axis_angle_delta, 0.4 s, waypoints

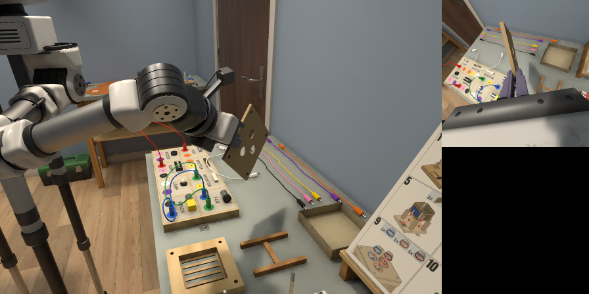R 623 -369 1050, 62 47 -63, 58 -81 -3, 6. Base. Camera 455 -869 1285, 25 87 -43, 96 -28 -3

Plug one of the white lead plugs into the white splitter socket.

position: 0.0 -1.4 0.1; rotation: 0.62 0.33 -0.72 17.8; gripper: 0.6
